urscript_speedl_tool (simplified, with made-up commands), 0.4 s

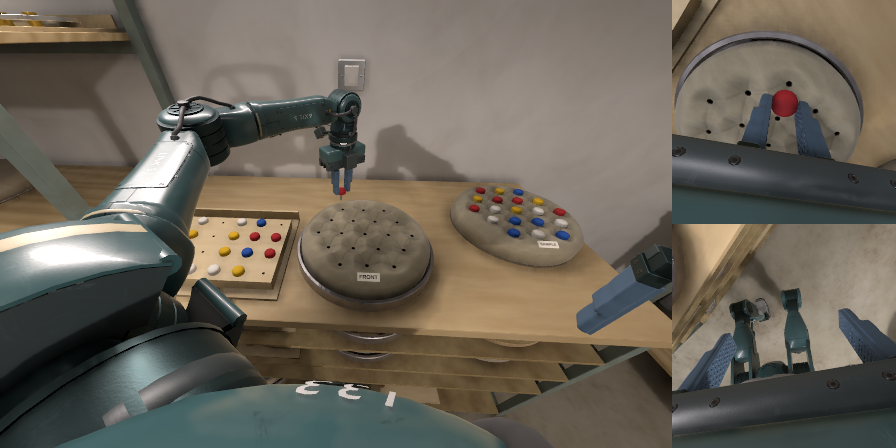R 288 202 68, 0 100 0, 80 0 -59, 110. L 16 328 546, -1 100 0, 86 1 51, 26. Base. Head 36 40. Camera 474, 0 64 77, 100 0 0

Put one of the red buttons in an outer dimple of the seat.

right: speedl(in_tool([0.000, 0.000, 0.000, 0.00, 0.00, 0.00]), a=5)
right: rq_move(0)
left: speedl(in_tool([-0.004, 0.016, 0.023, 0.00, 0.00, 0.00]), a=5)
left: rq_move(254)
set_base([0.000, 0.000, 0.000])
set_head([0.00, 0.00])
